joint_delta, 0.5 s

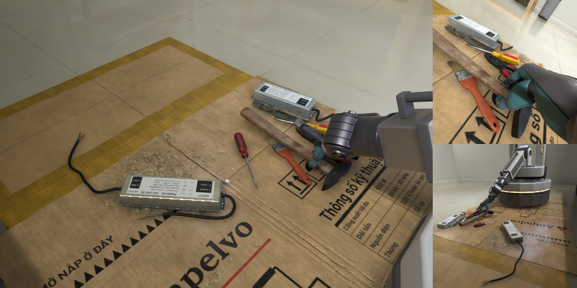R joints 11 57 50 -45 -42 108, 563 -176 29, 25 8 -97, 11 -99 -5, 20, tips 18 36 123, 23 74 124, 4 68 126, -18 142 93, -39 121 81. Torso joints 10. Camera 325 434 655, 51 -53 -68, -72 -69 0

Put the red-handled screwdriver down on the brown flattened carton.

R500500500500498499521t498484500i500501500m500509499r500500500l500500500
